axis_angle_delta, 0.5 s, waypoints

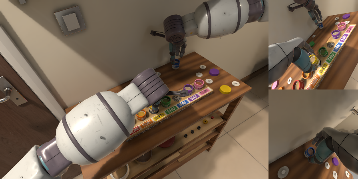R 816 -200 72, -1 0 -100, 50 -86 0, 56, tips 21 19 154, 30 96 155, 6 96 155. L 601 77 77, 0 0 -100, -90 43 0, 33, tips 21 -31 153, 30 -85 155, 5 -83 154. Camera 245 283 609, 65 -23 -73, -45 -89 -11

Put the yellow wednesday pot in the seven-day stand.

right position: 0.0 0.0 0.0; gripper: 5.6; thumb: 0.0 0.0 0.0; index: 0.0 0.0 0.0; middle: 0.0 0.0 0.0
left position: -0.1 0.1 -0.4; rotation: -0.90 -0.43 -0.04 0.3; gripper: 1.8; thumb: 0.2 -1.9 -0.5; index: -0.1 1.4 -0.3; middle: 0.1 0.5 -0.2
